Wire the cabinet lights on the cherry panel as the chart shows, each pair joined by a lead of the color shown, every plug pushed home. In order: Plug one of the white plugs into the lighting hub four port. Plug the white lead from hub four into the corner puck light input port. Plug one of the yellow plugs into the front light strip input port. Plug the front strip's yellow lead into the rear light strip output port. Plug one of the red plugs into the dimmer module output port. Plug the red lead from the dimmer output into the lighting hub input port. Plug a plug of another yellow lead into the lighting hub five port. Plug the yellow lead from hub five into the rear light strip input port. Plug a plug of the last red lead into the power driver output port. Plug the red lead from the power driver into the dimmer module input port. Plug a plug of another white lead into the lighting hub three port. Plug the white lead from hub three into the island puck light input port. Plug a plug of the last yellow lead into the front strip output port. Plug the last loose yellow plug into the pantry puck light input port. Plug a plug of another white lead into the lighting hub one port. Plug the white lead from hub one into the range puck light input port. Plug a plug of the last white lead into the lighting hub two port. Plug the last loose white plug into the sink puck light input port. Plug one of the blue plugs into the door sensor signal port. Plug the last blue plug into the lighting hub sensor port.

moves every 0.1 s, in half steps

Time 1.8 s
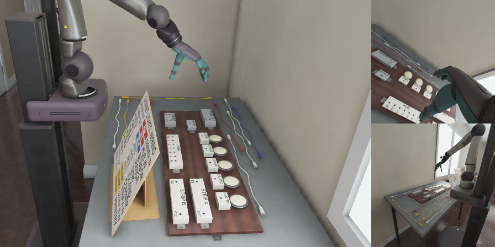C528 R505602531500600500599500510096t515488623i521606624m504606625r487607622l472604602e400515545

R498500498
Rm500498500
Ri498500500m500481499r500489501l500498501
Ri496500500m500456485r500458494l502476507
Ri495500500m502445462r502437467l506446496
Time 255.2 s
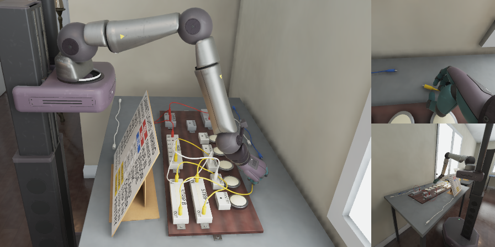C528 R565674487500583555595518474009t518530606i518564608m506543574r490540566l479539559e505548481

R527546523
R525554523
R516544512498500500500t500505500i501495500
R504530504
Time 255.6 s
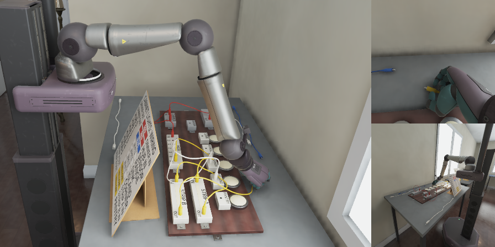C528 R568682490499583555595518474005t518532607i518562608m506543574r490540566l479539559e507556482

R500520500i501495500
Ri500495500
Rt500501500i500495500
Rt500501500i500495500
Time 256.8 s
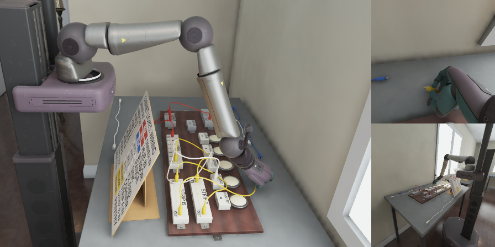C528 R573678485510584553592513463001t518534606i518557608m506543568r490540561l479540555e506554482

R560476427490542482500m500500497l500501498
R560498427490540482500i501496498m500501498r500501498e507536538
R552520439490536484500t501504498i501496497m500501498l500501499e509556542
R537532455492530488500t501505498i501495497m500501498r500501499l500501499e507560540
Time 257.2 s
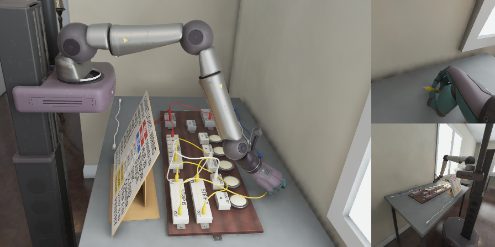C528 R583678474528585545582503443001t518534606i519556608m506544565r490541559l479540553e507557486

R523536473494524492500t501506497i501494497m500501498r499501498l500501499e505556532
R512530484496516496500t500503499i501497499m500500499r500500499e503546528
Rt499500500i500500501m500499501r500500501l500499501
Rt500498500i500502500l500499501
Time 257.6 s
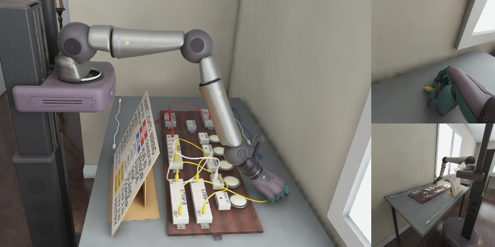C528 R585682471534585541577500437001t518534607i519556609m506544565r490541558l478541553e508564491

R498500498500502500500t500495501i499505500r500500501
R498500498t500494501i499508499m500500503r500500502l500500502
Rt500498500m500500506r500500503
Rm500500506r500500504
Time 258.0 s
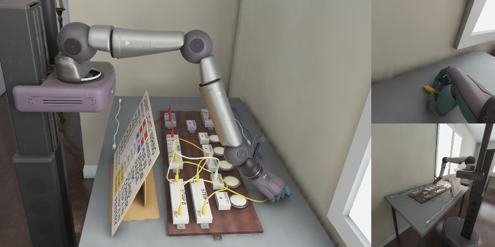C528 R586682471534585541577500436010t518529607i518564608m506544569r490541561l478540555e508565491

Ri500501500m500500505r500500503l500500502
Rm500500503r500500503
R498496500m500500502
Rm500500502r500500502l500500502
hold
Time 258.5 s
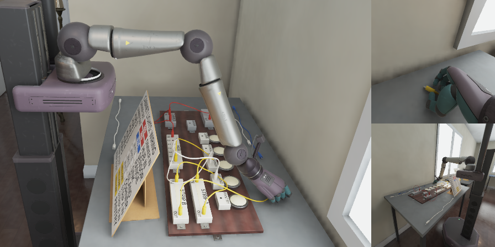C528 R586682471534585541577500436009t518530607i518564608m506543573r490541565l478540557e508564491

Rr500500501
Rl501499502
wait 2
R496504502500516498500
R496508506500530498500t500505500i500495500
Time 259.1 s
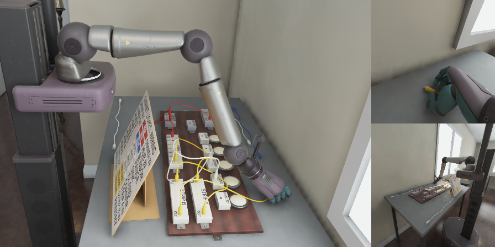C528 R585683471536585539574500433009t518530607i518564608m506543574r490541566l479539559e508564492

R496512508500528500500
R498512504i501495500
R498508500i501495500
Ri501495500
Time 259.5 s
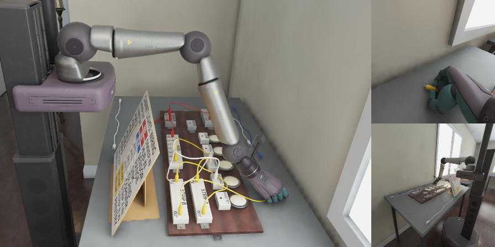C528 R585684472539585536567500426001t518534607i519558608m506543574r490541566l479539559e507567499

Rt500497499i500499499
Rt500500498i500498498m500500498r500500499l500500499
Rt500504497i500496497m500500497r500500497l500500497
Ri501495498m500500497l501500497
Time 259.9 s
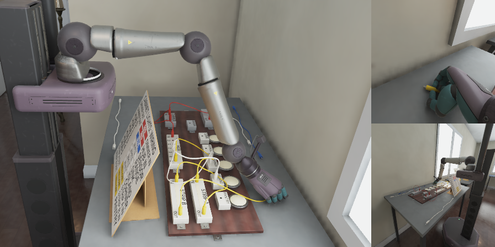C528 R585684472539585536567500426001t518534605i519557607m506543572r490541564l479539558e507567499

Rm500500497r500500497
R498496498500500498500t500503499m500500497r500500497l501501498
R494480496494492492500m500500497l500500498
R490458488488480484500m500500497r500500497l500500498
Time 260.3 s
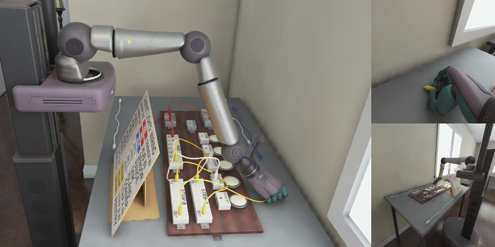C528 R585683471540585535569497427000t518535606i519556607m506544569r491540561l479540555e507567500

R483438478485466474500t500502499i500497499m500500497r499500497l500500498
R473426463483454470500m500500497r499501498e503482476
R457418449477458463500m500501498l500501499
R448412439469468459500t500503499r500501499l500501499
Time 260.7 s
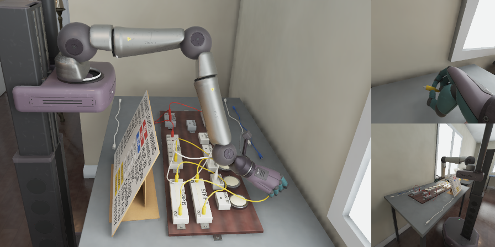C528 R581671465547581535581477446001t518535606i519557608m506544565r490541558l479540553e507563498

R442414435461496463500i501495497m500501499
R444424435455522469500t500504498m500501498r500501498l500501499
R445436443452542483500t500505498i501494497l500501499
R447448447452554495500t501506497i501494497l500501499
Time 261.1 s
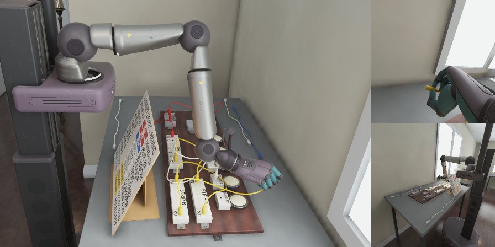C528 R573659454561579510570452447001t518535606i519556608m506545563r490542557l478542552e506560505

R449456455452558507500r500501499
R447464461454558517500t501507497i501493497
R447472469459554525500
R447478475463550531500e459506603
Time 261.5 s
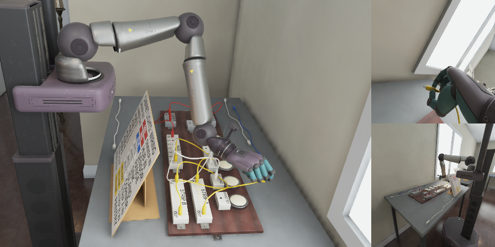C528 R565654446551581472557443441001t518535606i519556608m506545563r490543556l478542551e502557521

R448486483469544533500e458514597
R452492491473538535500e462520581
R456498497477532533500
R460500501481526534500
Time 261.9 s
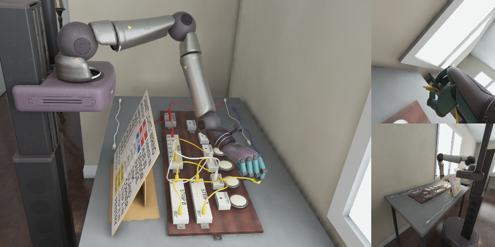C528 R556652444528582450555444438001t518535606i519556608m506545563r490543556l478542551e496559534

R462504505483524534500
R462506507485524536500t500506498i501494497
R458510509485524540500t500504499i501496498
R456512509483526546500t500503499i501497498m500499501r500500501
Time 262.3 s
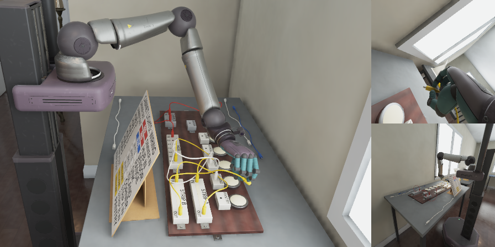C528 R549653444505580441557449436001t518534606i519556608m506545563r490543556l478542551e496555534

R452518513483526554500m500499502l501499501
R448524519484528562500t500504498r500500502
R445534523488530570500t500503498e528508439
R447544525492530574500t500504498i500496498
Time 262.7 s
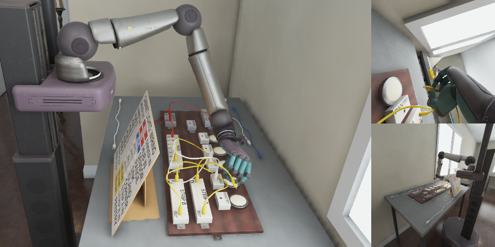C528 R540657447469570436562463430001t517534606i519556608m506544565r490543558l479541552e500551524

R457550523500528572500t501505498i501495498m500500499r500500499
R468548519506526564500t501504498i501496498
R480542511511520554500t501505498i501495497l500501499
R486534506511516542500m500501499r500500499
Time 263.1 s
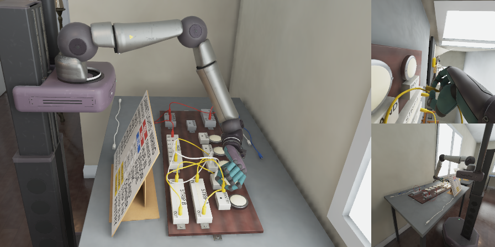C528 R534664451439555443560486421001t518535606i519556608m506544564r490542557l478541552e504559514

R492522502507510526500t500505498
Rt500504498i500496498
Ri500497498m500500501
R498500498502500502500r500500501l500499501
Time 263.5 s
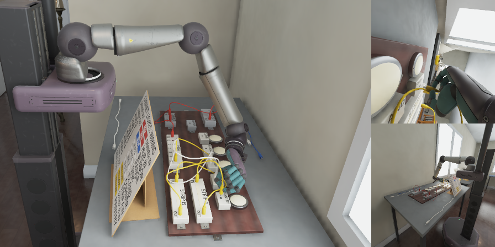C528 R533666451433551447559493419001t518535606i519556608m506545564r490542557l478542551e506562509

Rm500499502
Rt500503499i501496498
hold
R498502498
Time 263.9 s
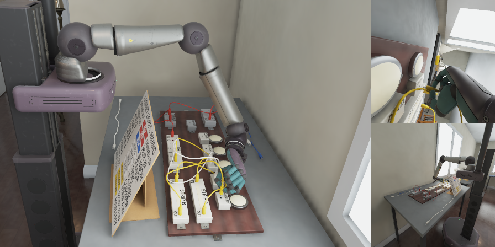C528 R533666451432551447559494419001t517535606i519556608m506544565r490542558l478541552e506562509

R500510498
R500516498500500502500
R500516498
R498512498
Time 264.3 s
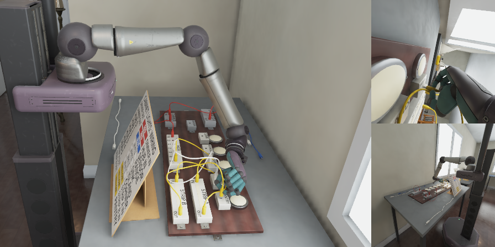C528 R534668451432551447559495419001t517534606i519556608m506544565r490542558l478541552e506565508

hold
hold
R498502500
Rr500500501l501500501
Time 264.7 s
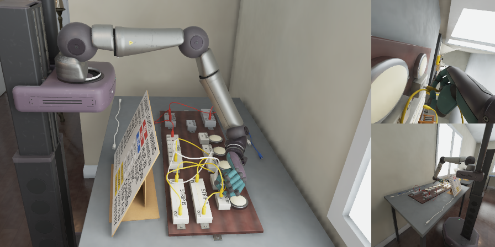C528 R534669451432551447559495419001t517535606i519556608m506544565r490542558l478541552e506565508

Rt501504498i501495498
Rt501507497i501493497r499500500
Rt502513494i502488493
R498502500t503520488i504481487r500500499
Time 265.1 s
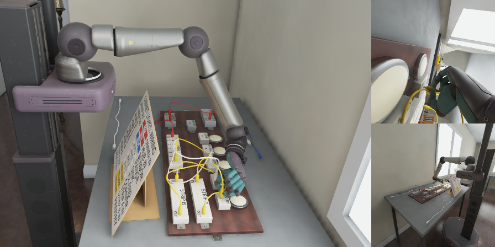C528 R534669451432551447559495419000t517535606i519556608m506544565r490542558l479541553e506565508

R498504500t504523485i505478484m500500499l500501499
R498506500m500501498r500501498l500501498
R498506500t504523485i505478483
R498508498
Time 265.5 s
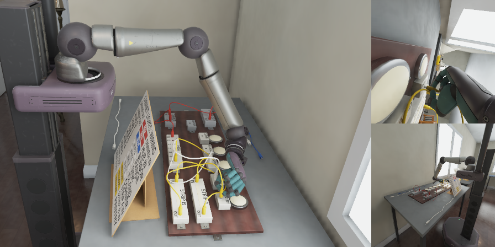C528 R534669451432551447559495419000t517535606i518556609m506545564r490543557l478542551e506566508

Rt504524484m500500499r500500499
hold
hold
R496508500
R496514502
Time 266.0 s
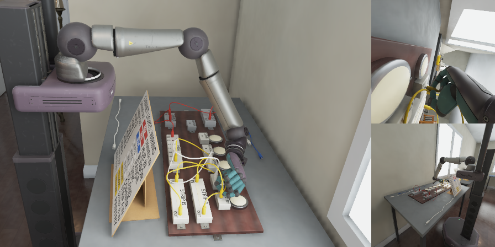C528 R534670451432551447559495419000t517535606i519556609m506545563r490543556l478542551e506566508

R496516502
R496518502
R496518502
R496516502
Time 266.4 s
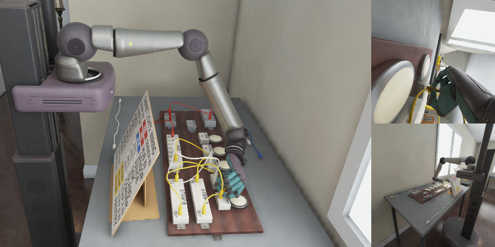C528 R534671451432551447559494419000t516536606i518556609m506545563r490543556l478542551e506568508

R498510502
hold
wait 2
R498504500500500500500t505521487i505479485m500500501
R498500498t503511494i502491492m500499505r500498504l501499503
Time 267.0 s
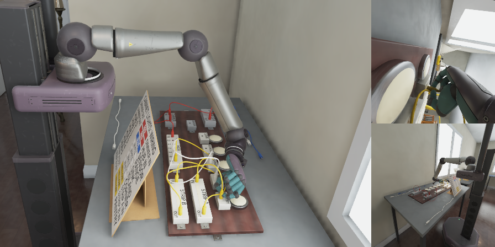C528 R534671451432551447559494419000t516536606i518556609m506545563r490543556l478542551e506568508

R498498498t502497500i500505497m500499509r500496506l501498507
R500496500t502492501i499510499m500499509r500498505l500498505
R516488510t502490502i499511500r500500503e498502510
R531476523t501492501i499507501r500500502l500500502
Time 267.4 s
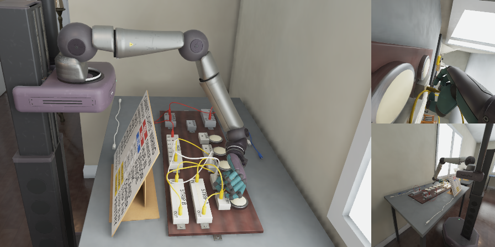C528 R535670452432551447559494419012t518528607i518566608m506544573r490540562l478540557e506568508

R553462539t500497500m500500502r500500502
R567448552t500500499i500499500r500500502
R564438566504506494500i500499500r500500502l500500501
R550430577508512488500r500500502
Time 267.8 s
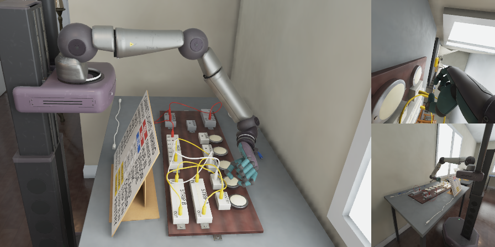C528 R545663461432552448557494418013t518527606i517567608m506543574r490540565l478540559e506567510

R534428581515524478500
R524430581519534468500l501499501e494438506
R514436574521546461500
R506442572521554455500t500502500
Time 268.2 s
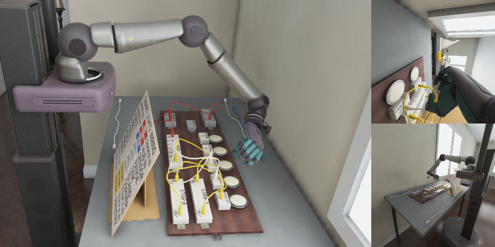C528 R549652475435568467540494408013t518527606i517567608m506543574r490540566l479539560e505558511

R498448570519562452500t500504499i501496499m500500499r500500499l500500499e497432466
R492452568515566450500t500503500i500497500m499500500r500501500l500501500e497432448
R486456568511568450500t500505498i501495498m500500499r500500499l500501499e495434444
R480458570507570450500t500500501i500500501m500500501r500500501l500500501e491434448
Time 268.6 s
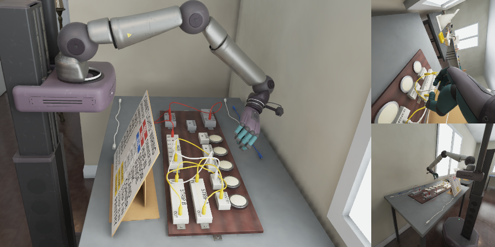C528 R549646487450587495503496400007t518532605i518563607m506543574r490540565l479540559e504546505

R472462577501570452500t500502499i501496499m500500499r500500499l500500499e487438458
R464464585497572454500t500498501i500502501m500500501r500500501l500500501e485442468
R454470591491572456500e485450476
R444474595487572460500i499502501e484456484
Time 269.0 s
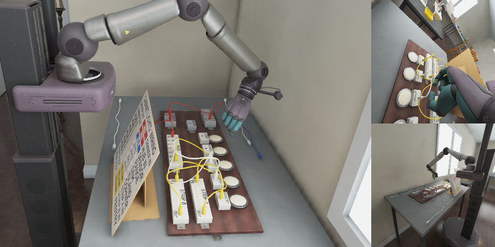C528 R544641502476597508463498407008t518530606i518564607m506543575r490540566l479539560e502535499

R432480594485570464500e484462494
R426486592481568466500e486470502
R418494588479564469500e488478510
R412498586477562471500e494488512
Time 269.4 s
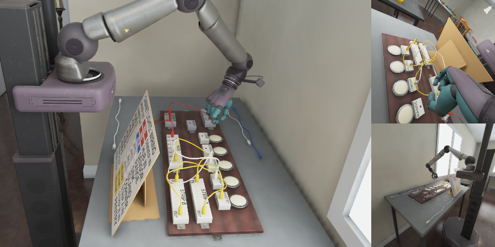C528 R533639517497600502431499427009t518530606i518564608m506543575r490540566l479539560e499529499

R404502584473560475500e498498514
R398506579469560477500e501508520
R390510575464558481500e505520524
R386512571462558483500e509530528
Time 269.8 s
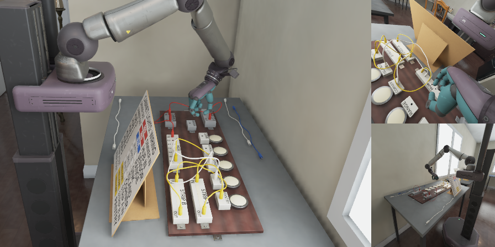C528 R517640529507598483411499454009t518530606i518564608m506543575r490540566l479539560e499530502

R378514567460556487500e511538532
R372518563458556491500e517554530
R362520559456554495500e521570527
R355524554454554499500e523584521
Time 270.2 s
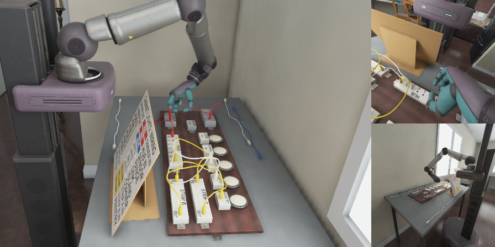C528 R496643539503591459401496483009t518530606i518564608m506543575r490540566l479539560e501537507

R349530546456550501500e524596517
R345536538458544503500e522604513
R345544528466536503500e516596512
R345552518476524501500e507582522
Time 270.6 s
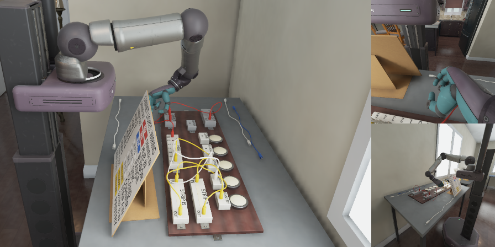C528 R471649545491579440400494508009t518530606i518564608m506543575r490540566l479539560e505553510

R348564506490506496500
R352576496504486492500
R364584483514472492500
R379590471520466495500
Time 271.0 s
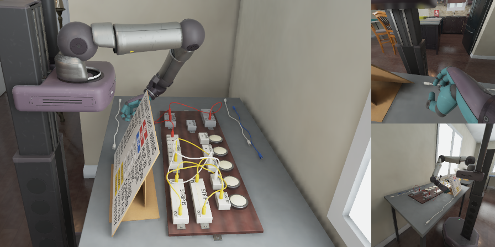C528 R449662544498580440400498501009t518530606i518564608m506543575r490540566l479539560e503562518

R405588462520470497500
R429580458516476498500
R457556467
hold
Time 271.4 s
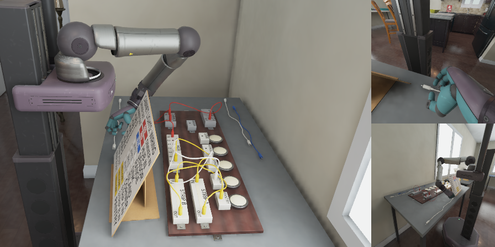C528 R438674539506584446401499488009t518530606i518564608m506543575r490540566l479539560e501569525

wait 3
R498500498
hold
hold
R498502498
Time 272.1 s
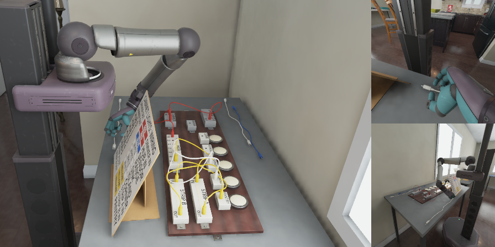C528 R437675539506585447401499488009t518530606i518564608m506543575r490540566l479539560e501570525

hold
hold
hold
R485522480502500498500
R473542463
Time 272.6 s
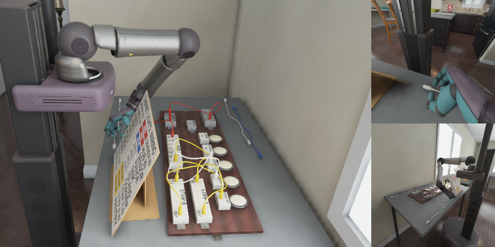C528 R437676538506585447401500488009t518530606i518564608m506543575r490540566l479539560e501571526

R471548465
R483540478t500505500i501495500
R492530492
R498520496i501495500
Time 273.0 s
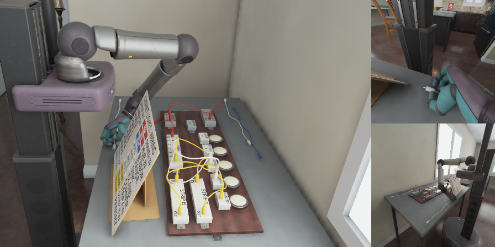C528 R434683534507585448401500488004t518533606i518560608m506543575r490540566l479539560e500576526

Ri500495500
R498504498t499500500i500495500
R498502498t500498500i500499499
Rt500501499i500498498m500500498r500500498l500500498
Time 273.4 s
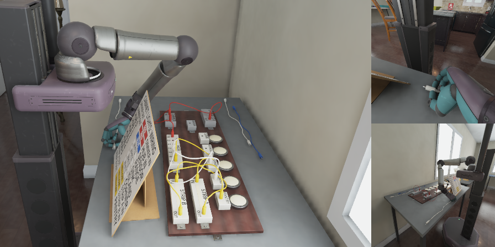C528 R434684534507585448401500488002t518533606i518557608m506543575r490540566l479539560e499577527

Rt501504497i501497497m500500497r500500497
Rt500505498i501496498m500500497l501500497
R500498500502498498500t500504498m500500497r500500497
R504480506508494490500m500500497r500500497l501501497
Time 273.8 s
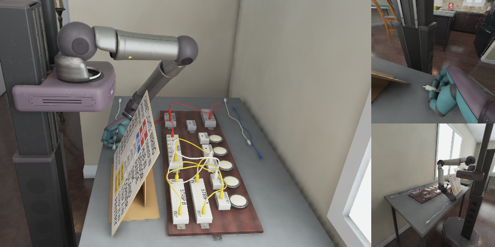C528 R434684534507585448401500487000t518535605i519557607m506543571r490540563l479540557e499577527

R508460516514490480500t500506498i501494498m500500497r500500497
R521436535517478470500m500500497r500500497l500500498
R537424555513468464500i501493497m500500497r500500497l500500498
R556422575509460460500
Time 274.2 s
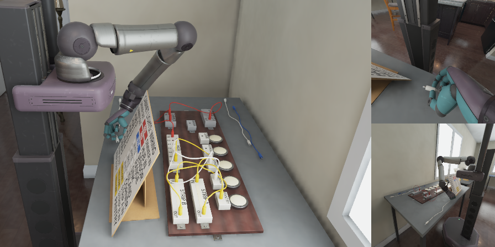C528 R438676539524587456404515478000t518535606i519556608m506543567r490540560l479540554e497564533

R568426586507454456500t501507497i501493497m500500497r500501497l500501498
R574432586519452458500
R574438578537450463500
R572444568555450471500m500501498r499501499l500501498
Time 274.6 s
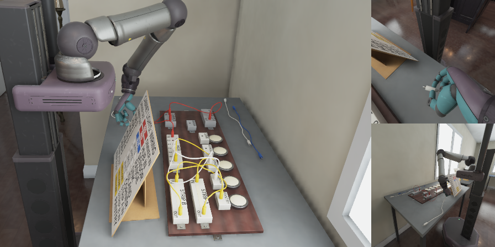C528 R450665553552581474418539458000t518535606i519556608m506543565r490541557l479541552e488547543

R569450556563448480500
R565454548566444488500
R563458540564442492500m500501499r500502499e502414430
R561460534562438498500
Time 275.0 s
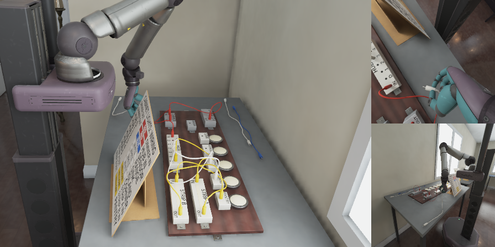C528 R462658564561577521437562454001t518535606i519556608m506545563r490542556l478542551e486530536

R561462530558436501500
R563462524554432505500
R566462518548428507500
R564464510540430511500
